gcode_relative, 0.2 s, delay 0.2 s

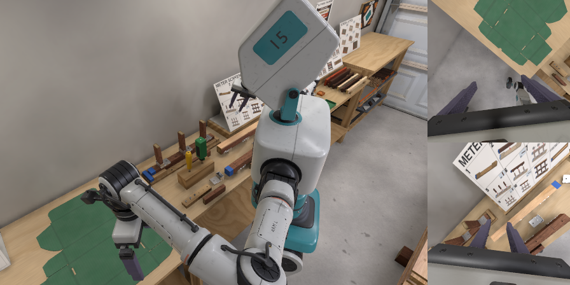R 336 -449 265, 33 -19 -92, -94 -18 -30, 45. L 346 456 383, 0 0 -100, 33 -94 0, 128. Base. Camera 63 718 1020, 25 -72 -64, -95 -32 -1

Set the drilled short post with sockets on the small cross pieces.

T1 G91 G1 X-45.3 Y5.1 Z-9.4 A9.1 B3.7 C-8.1 S45.0
